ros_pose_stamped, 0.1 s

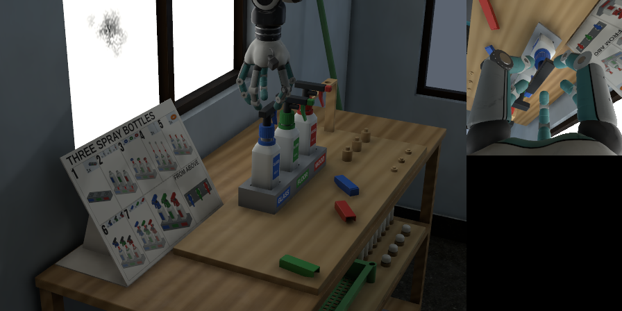R 677 107 292, 0 0 -100, 93 -36 0, 58, tips 0 -37 147, 35 -11 147, 22 30 147, -22 30 147, -35 -12 147. Base. Camera -51 1645 882, 43 -81 -40, -88 -47 1
pose: {position: {x: 0.6766, y: 0.1074, z: 0.2917}, orientation: {x: 0.823, y: 0.568, z: 0.001, w: 0.002}}
gripper: {position: 0.0581}
thumb: {thumb_x: 0.0000, thumb_y: -0.0373, thumb_z: 0.1467}
index: {index_x: 0.0351, index_y: -0.0115, index_z: 0.1466}
middle: {middle_x: 0.0217, middle_y: 0.0299, middle_z: 0.1467}
ring: {ring_x: -0.0218, ring_y: 0.0298, ring_z: 0.1465}
little: {little_x: -0.0353, little_y: -0.0118, little_z: 0.1468}
base: {forward: 0.0000, left: 0.0000, turn_left: 0.000}

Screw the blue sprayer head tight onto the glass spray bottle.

pose: {position: {x: 0.6761, y: 0.1069, z: 0.2915}, orientation: {x: 0.679, y: 0.734, z: 0.001, w: 0.002}}
gripper: {position: 0.0588}
thumb: {thumb_x: 0.0000, thumb_y: -0.0369, thumb_z: 0.1466}
index: {index_x: 0.0350, index_y: -0.0120, index_z: 0.1465}
middle: {middle_x: 0.0222, middle_y: 0.0297, middle_z: 0.1465}
ring: {ring_x: -0.0214, ring_y: 0.0295, ring_z: 0.1463}
little: {little_x: -0.0348, little_y: -0.0117, little_z: 0.1466}
base: {forward: -0.0001, left: -0.0001, turn_left: 0.000}
